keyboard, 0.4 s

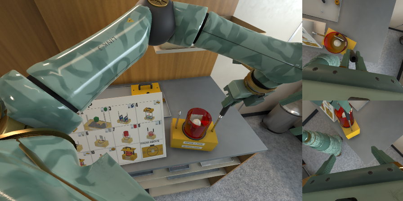R 427 327 253, -47 87 18, 36 0 93, 110. L 271 343 319, -6 94 33, 99 1 15, 17. Base. Head 39 46. Camera 616, 0 72 69, 100 0 0

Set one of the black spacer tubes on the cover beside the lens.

L> f9 x5
